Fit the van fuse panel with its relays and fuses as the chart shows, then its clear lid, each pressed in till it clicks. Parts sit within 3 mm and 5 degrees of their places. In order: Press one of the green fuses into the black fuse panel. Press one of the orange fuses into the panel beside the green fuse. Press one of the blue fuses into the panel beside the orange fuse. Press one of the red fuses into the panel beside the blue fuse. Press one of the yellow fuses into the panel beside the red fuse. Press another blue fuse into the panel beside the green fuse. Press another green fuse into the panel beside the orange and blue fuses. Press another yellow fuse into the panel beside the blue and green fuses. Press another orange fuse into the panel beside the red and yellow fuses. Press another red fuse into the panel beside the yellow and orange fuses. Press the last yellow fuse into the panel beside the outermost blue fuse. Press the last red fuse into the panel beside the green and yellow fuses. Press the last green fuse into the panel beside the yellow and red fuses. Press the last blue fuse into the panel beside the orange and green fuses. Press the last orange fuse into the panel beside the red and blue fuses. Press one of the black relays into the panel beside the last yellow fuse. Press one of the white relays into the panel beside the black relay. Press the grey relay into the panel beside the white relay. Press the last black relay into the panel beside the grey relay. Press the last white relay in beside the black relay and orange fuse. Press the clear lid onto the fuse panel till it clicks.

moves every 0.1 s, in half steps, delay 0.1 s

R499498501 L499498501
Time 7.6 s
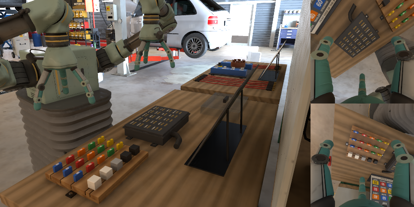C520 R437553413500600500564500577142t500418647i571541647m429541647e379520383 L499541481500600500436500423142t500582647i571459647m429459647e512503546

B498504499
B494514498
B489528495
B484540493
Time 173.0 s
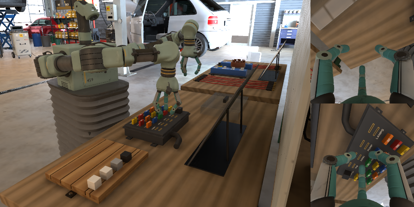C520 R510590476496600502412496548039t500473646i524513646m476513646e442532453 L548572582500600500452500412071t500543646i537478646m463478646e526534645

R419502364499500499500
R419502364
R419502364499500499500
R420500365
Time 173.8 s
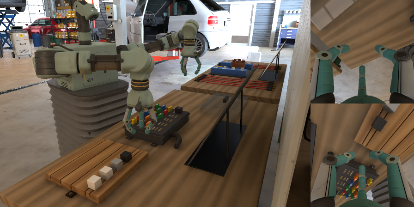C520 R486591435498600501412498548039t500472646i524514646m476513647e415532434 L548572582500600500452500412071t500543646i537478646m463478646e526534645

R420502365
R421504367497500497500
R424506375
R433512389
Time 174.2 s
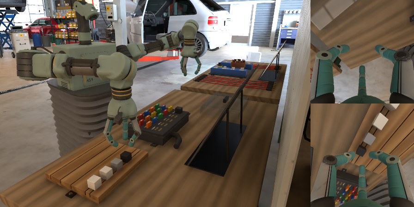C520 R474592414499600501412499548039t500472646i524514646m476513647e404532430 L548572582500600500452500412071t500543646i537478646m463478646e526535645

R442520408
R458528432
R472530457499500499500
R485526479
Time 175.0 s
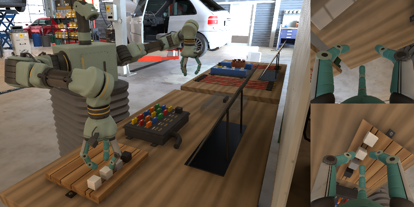C520 R465598399500600500412500548039t500472646i524514646m476513647e400536428 L548572582500600500452500412071t500543646i537478646m463478646e526535645

hold
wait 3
R500498503
hold
hold
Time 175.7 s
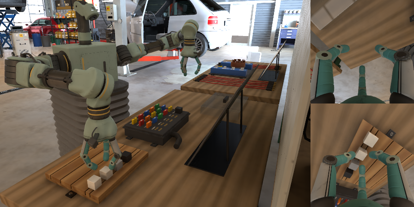C520 R465599399500600500412500548039t500472646i524514646m476513647e400536428 L548572582500600500452500412071t500543646i537478646m463478646e526535645

hold
hold
R497510503
R497524503
R496534501
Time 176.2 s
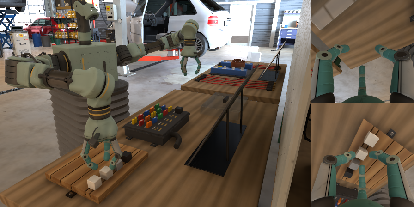C520 R465599399500600500412500548039t500472646i524514646m476513647e400537428 L548572582500600500452500412071t500543646i537478646m463478646e526535645

R497534500t500504500i497498500m504498500
R497526500t500505500i496498500
R497518500i496498500m504498500
Rt500505500i496498500m504498500
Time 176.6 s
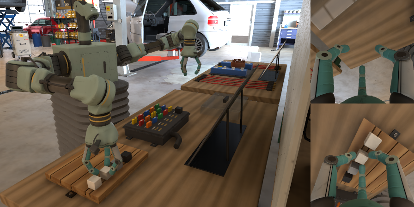C520 R465604399500600500412500548033t500476646i522512646m479512647e400540427 L548572582500600500452500412071t500543646i537478646m463478646e526535645

Rt500506498i491495497m509495497
Rt500522489i473485483m528485483
Rt500533478i460477466m540477465
Rm539478466
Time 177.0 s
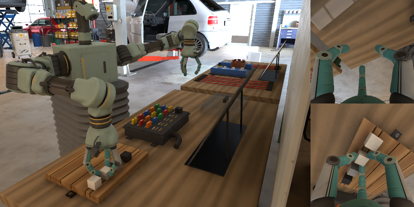C520 R465605399500600500412500548026t500480646i519510646m481510646e400540427 L548572582500600500452500412071t500543646i537478646m463478646e526535645

Rt500529481i463480469m538480468
Ri462479469
R497496503t500530481i461478467m539479466
R496484501t500530480i460478465m540478464
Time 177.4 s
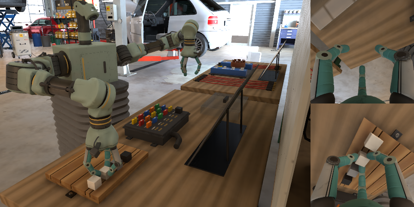C520 R465605399500600500412500548025t500481644i519510645m482510645e400540427 L548572582500600500452500412071t500543646i537478646m463478646e526535645

R497468503
R499442504
R503420511501500501500
R518410535
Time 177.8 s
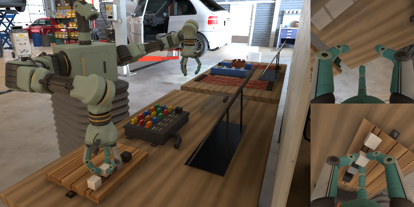C520 R465601399500600500412500548025t500481644i519510645m482510645e400536428 L548572582500600500452500412071t500543646i537478646m463478646e526535645

R535414567
R553436596501500501500e541470519
R565460616500500503500
R569480626
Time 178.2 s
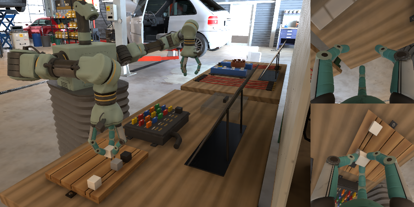C520 R471589409499600500412499548025t500482644i519510645m482510645e405530430 L548572582500600500452500412071t500543646i537478646m463478646e526534645

R570490630
R570494630501500501500
R570494630
R569496632503500503500
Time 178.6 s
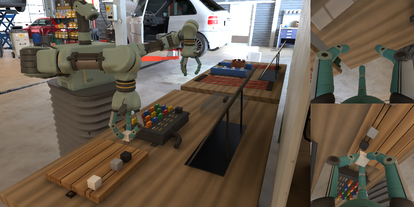C520 R483587428498600500412498548025t500482644i519510645m482510645e414529434 L548572582500600500452500412071t500543646i537478646m463478646e526534645

R570496633t500530481i459478464m541479464
R572496632
R570496630503500500500
R570494630503500500500
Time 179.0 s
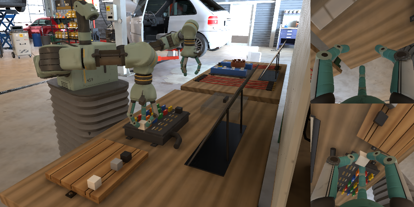C520 R494587448497600501412497548025t500482644i519510645m482510645e427529441 L548572582500600500452500412071t500543646i537478646m463478646e526534645

R570494630
R570494630501500501500
R572494632t500529481i459479464
R572496632501500501500
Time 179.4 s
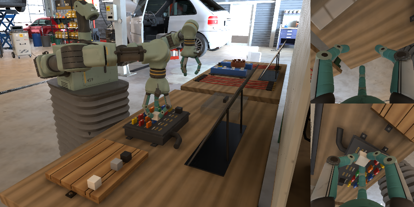C520 R506586468496600502413495548025t500482644i519510645m482510645e441529453 L548572582500600500452500412071t500543646i537478646m463478646e526534645

R570496630
R566500623501500501500
R558506612
R545522591
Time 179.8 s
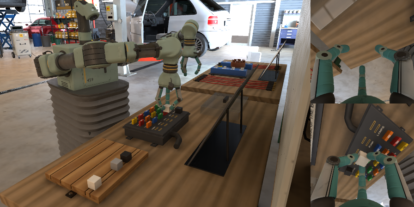C520 R518586487495600503413494548025t500482644i518511645m482510645e453529469 L548572582500600500452500412071t500543646i537478646m463478646e526534645

R531536565
R518542538
R507536518m542479463
R501524507e510528510
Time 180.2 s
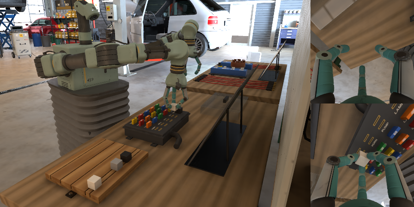C520 R523592497494600503413494548025t500482644i518511645m482510645e458534476 L548572582500600500452500412071t500543646i537478646m463478646e526534645

hold
hold
hold
hold
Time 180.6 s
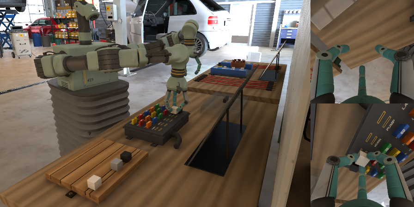C520 R524594498495600503413494548025t500482644i519511645m482510645e459536476 L548572582500600500452500412071t500543646i537478646m463478646e526534645

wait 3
R493496499
Rt500529482i458479463
hold
R496496499
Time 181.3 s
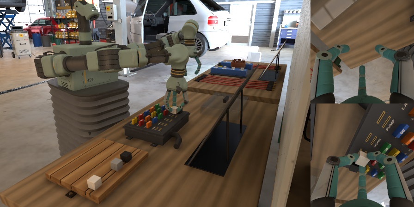C520 R523594498495600503413494548025t500482644i518511645m482510645e458536475 L548572582500600500452500412071t500543646i537478646m463478646e526534645

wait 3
Rt500528483i458480463m542480463
R496500501501502501500
R496504501
R496508501
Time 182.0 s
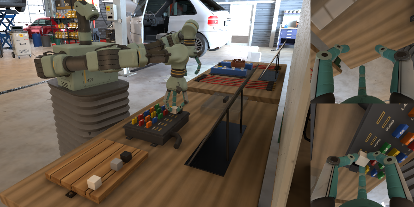C520 R523594498494600503413493549025t500482644i518511645m482510645e459536475 L548572582500600500452500412071t500543646i537478646m463478646e526534645

R496510501
R496510501
R496512501
R494512500
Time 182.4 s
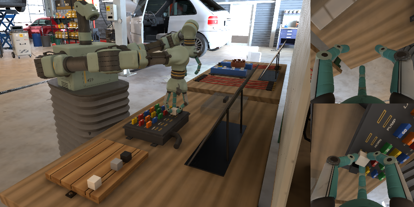C520 R523596498494600504413493549025t500482644i518511645m482510645e459537475 L548572582500600500452500412071t500543646i537478646m463478646e526534645

R496512499
R496514499
R496516499
R496520499
